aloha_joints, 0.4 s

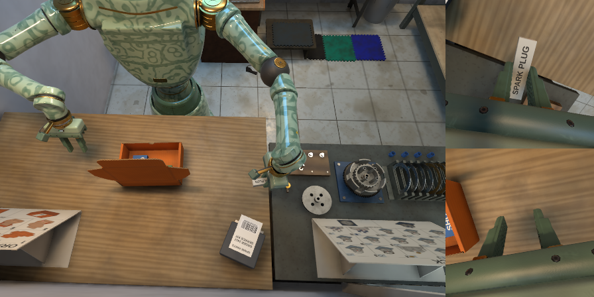R joints 95 57 -89 119 96 -95 94, 508 -244 126, 34 0 -94, -1 -100 0, 40. L joints 90 44 -72 48 122 -110 -43, 618 424 114, 3 -16 -99, -99 -15 0, 21. Torso joints 271. Base. Camera 893 291 984, -41 -2 -91, -1 100 -1
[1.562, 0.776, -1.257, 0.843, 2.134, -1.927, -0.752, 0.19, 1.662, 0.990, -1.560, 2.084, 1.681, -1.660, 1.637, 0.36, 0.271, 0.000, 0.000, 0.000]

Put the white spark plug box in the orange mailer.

[1.568, 0.776, -1.256, 0.838, 2.138, -1.937, -0.748, 0.10, 1.663, 0.990, -1.560, 2.085, 1.682, -1.660, 1.637, 0.36, 0.271, 0.000, 0.000, 0.000]
